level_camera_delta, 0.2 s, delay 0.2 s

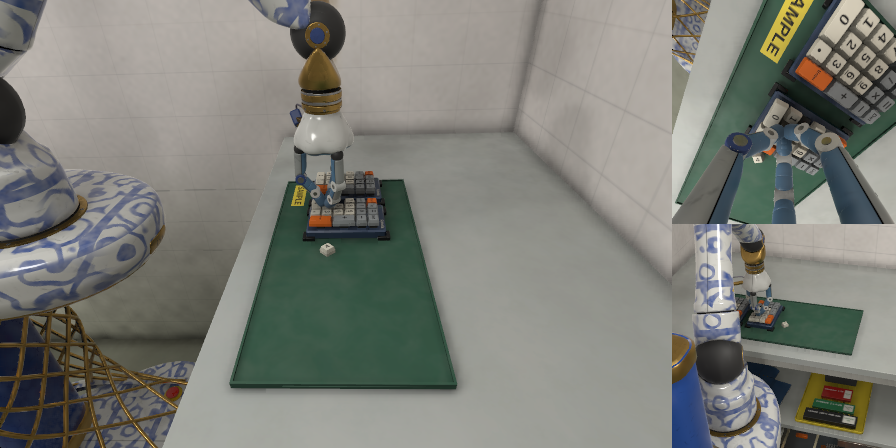R -26 317 577, 0 100 -1, 100 0 3, 0, tips 0 -7 147, 7 3 147, -5 3 147. Base. Camera 372, -2 54 84, 100 3 0

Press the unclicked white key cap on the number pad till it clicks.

R499509500500500500500t500504497i495497497m506496497
